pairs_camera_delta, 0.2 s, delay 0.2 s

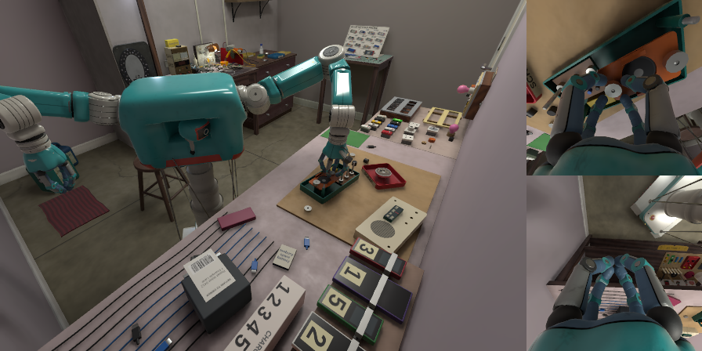R -551 32 677, 3 80 60, 99 -12 11, 5, tips 0 -9 124, 9 0 124, 0 9 123, -9 0 123. L 249 -14 890, 2 80 60, -56 50 -66, 32, tips 0 22 123, 22 0 123, 0 -23 123, -22 0 123. Base. Camera 598, -2 -80 -60

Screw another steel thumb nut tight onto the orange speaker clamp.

R: position x=+0 y=+0 z=+0 grip=-1 thumb thumb_x=+0 thumb_y=+0 thumb_z=+0 index index_x=+0 index_y=+0 index_z=+0 middle middle_x=+0 middle_y=+0 middle_z=-1 ring ring_x=+0 ring_y=+0 ring_z=+0 | L: position x=+0 y=+0 z=+1 rotation rx=+0.0 ry=-0.6 rz=-0.7 grip=-5 thumb thumb_x=+0 thumb_y=-4 thumb_z=+1 index index_x=-4 index_y=+0 index_z=+0 middle middle_x=+0 middle_y=+4 middle_z=+0 ring ring_x=+3 ring_y=+0 ring_z=+0 | base forward=+0 left=+0 turn_left=+0.0
